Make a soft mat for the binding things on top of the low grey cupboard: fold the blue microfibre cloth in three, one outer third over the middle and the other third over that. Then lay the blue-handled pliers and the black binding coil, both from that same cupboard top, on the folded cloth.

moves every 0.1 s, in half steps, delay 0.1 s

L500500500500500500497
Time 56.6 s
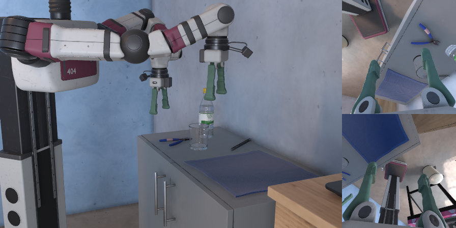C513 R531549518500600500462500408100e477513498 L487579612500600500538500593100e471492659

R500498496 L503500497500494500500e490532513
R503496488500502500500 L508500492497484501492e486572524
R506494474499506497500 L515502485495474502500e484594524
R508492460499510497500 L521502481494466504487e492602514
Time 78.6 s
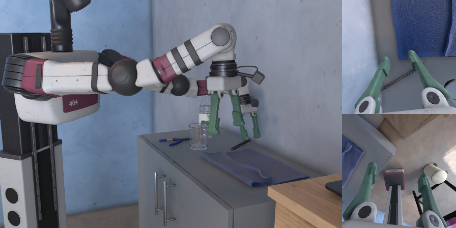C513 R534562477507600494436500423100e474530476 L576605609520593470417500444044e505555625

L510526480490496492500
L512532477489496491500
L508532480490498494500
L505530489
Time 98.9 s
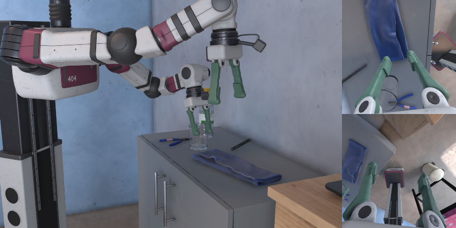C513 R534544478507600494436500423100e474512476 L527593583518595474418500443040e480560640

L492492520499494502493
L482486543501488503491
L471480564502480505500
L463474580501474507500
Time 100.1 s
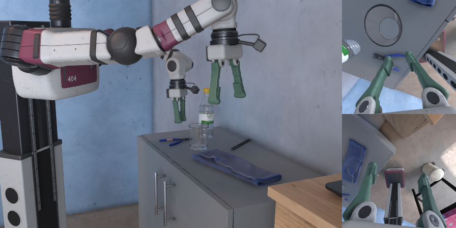C513 R534544477507600494436500423100e474511476 L507592624506600494465497406031e466510664

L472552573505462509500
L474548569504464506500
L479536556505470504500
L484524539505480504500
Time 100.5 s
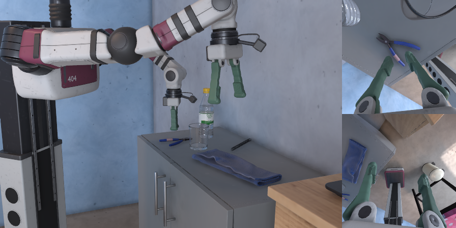C513 R534544478507600494436500423100e474511477 L501603640501600498492498400031e460512666

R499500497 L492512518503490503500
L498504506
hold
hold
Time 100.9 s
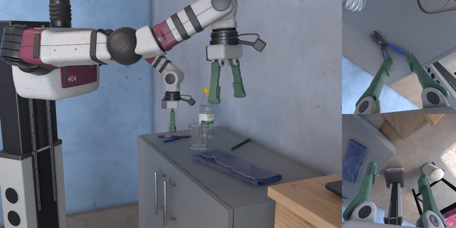C513 R534544478507600494436500423100e474512476 L499606644500600500499500400031e458515667

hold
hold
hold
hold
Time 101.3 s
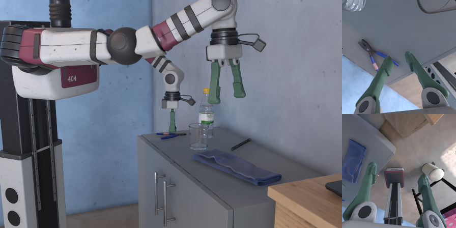C513 R534544478507600494436500423100e474512476 L499606644500600500499500400031e458515667

R500500500 L498500516501502498500
L494502536501506498497
L488502556500510500500
L485504567500512500500
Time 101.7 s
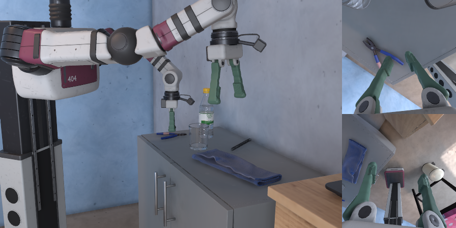C513 R534544477507600494436500423100e474512476 L498606649500600500496500400031e458512667

L487512568500512500500
L490518556500510500500
L493528534500506500500
L497536512
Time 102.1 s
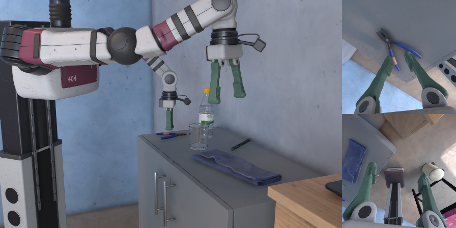C513 R534544478507600494436500423100e474512476 L496609662500600499488499401028e454511667

L500534500
L501528498502500501487
L501516498
L499516497500500500490
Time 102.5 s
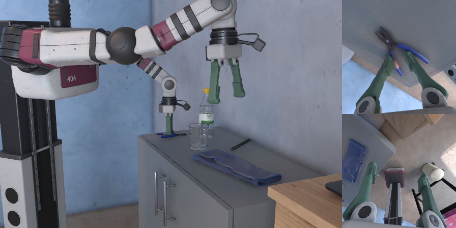C513 R533544477507600494436500423100e474512476 L496614663500600501488501401028e450522668

L500518500
R506500507 L500518500496500500500
L501518498494500500475
hold
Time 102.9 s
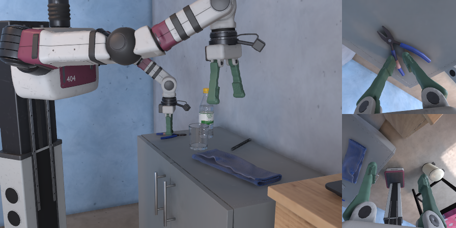C513 R533544477507600494436500423100e474512476 L496615663500600502487502401018e450523668

hold
hold
hold
hold
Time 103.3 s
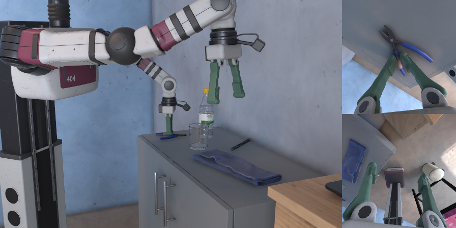C513 R533544477507600494436500423100e474512476 L496615663500600502487502401005e450523668

hold
L499512497
hold
hold
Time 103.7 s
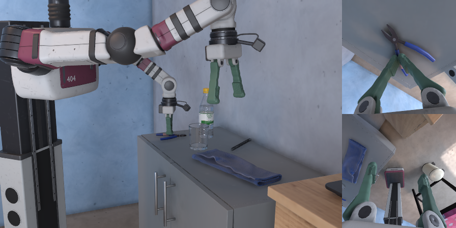C513 R533544477507600494436500423100e474512476 L496615663500600501487501401000e450523668

L500500500497500501510
L498490499497498501522
L496484500500494500500
R498500499 L487484499500490500500
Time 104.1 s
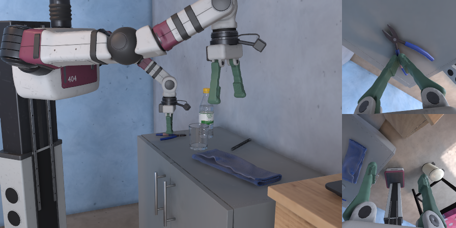C513 R534544478507600494436500423100e474512476 L496614663500600500488500401000e450521668

L483490499
L484498502
L493510501
R502500501 L499518502
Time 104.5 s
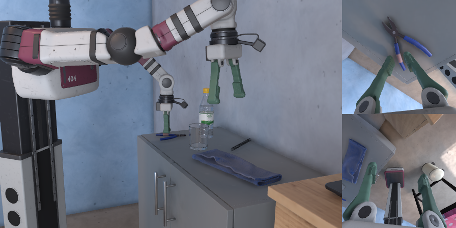C513 R533544477507600494436500423100e474512476 L492613663500600500492500400027e451516668

L500522500
L500520500
L500512500
hold
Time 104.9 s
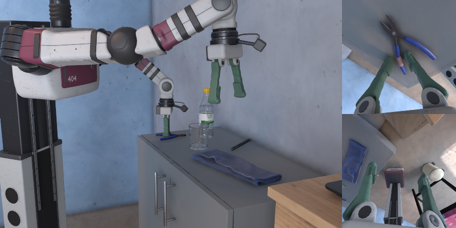C513 R534544478507600494436500423100e474511476 L493616663500600500492500400028e448522669

L498506499500500500500
hold
hold
L498506499500500500490
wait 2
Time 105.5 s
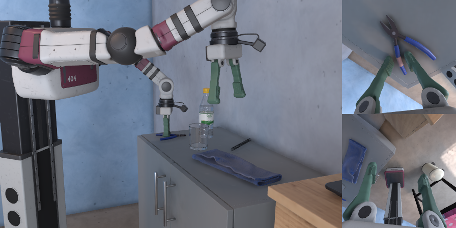C513 R533544477507600494436500423100e474512476 L493616663500600500492500400028e448522669

hold
hold
hold
hold
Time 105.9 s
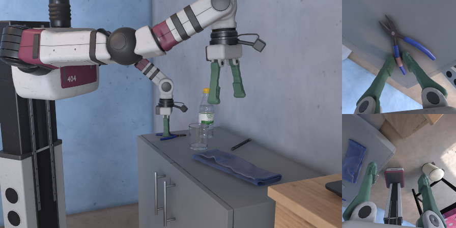C513 R533544477507600494436500423100e474512476 L492617663500600500492500400018e448523669

hold
L499504502500500500491
hold
L501504503500500500495
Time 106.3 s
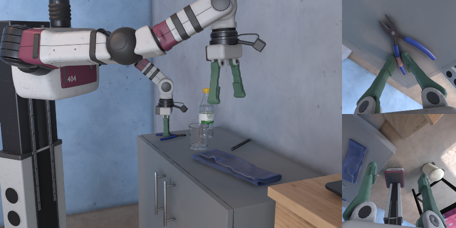C513 R533544477507600494436500423100e474512476 L492617663500600500492500400012e448523669

hold
hold
L500504500
L500504500500500500497
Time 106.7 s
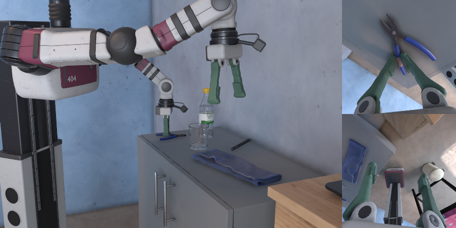C513 R533544477507600494436500423100e474512476 L492617663500600500492500400010e448523669

hold
hold
hold
L500504500500500500497
L500504500500500500497
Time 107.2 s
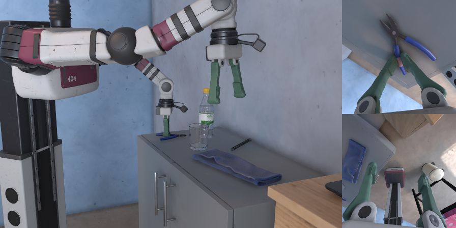C513 R533544477507600494436500423100e474512476 L492617663500600500492500400009e448523669

L500504500500500500495
hold
hold
hold
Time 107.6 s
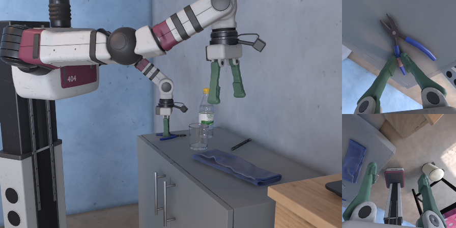C513 R533544477507600494436500423100e474512476 L492617663500600500492500400009e448523668

L500482500
L502462494
L511452472497504503500
L518452447493508506500
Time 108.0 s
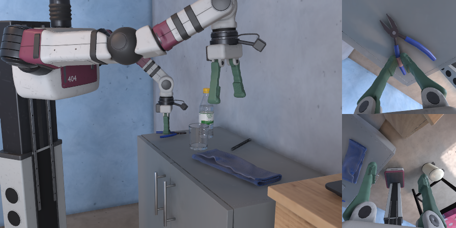C513 R534544478507600494436500423100e474512476 L493613663500600500492500400009e450516668

L518454425490514509500
L511460411489520511500
L489476407490528509500
L466492408491536505500
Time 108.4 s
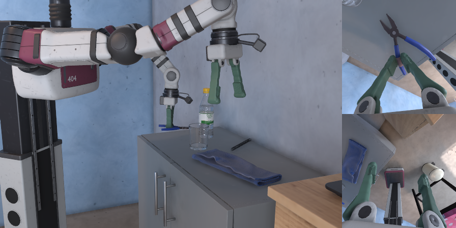C513 R534544477507600494436500423100e474512476 L496603647494600495482494402009e461506665

L455506410487538499500
L461514410483536495500
L493508406480532496500
L530498406480528496500
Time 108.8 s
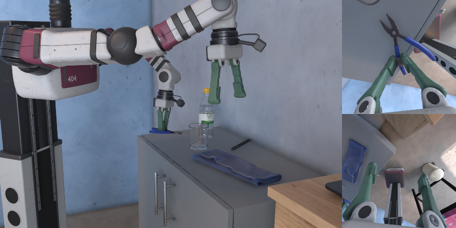C513 R534544478507600494436500423100e474511476 L488604628491599488456486411009e457515667

L555486414482524497500
L568476424484524498500
R501502498 L578472433488526497500
L582472439492530494500
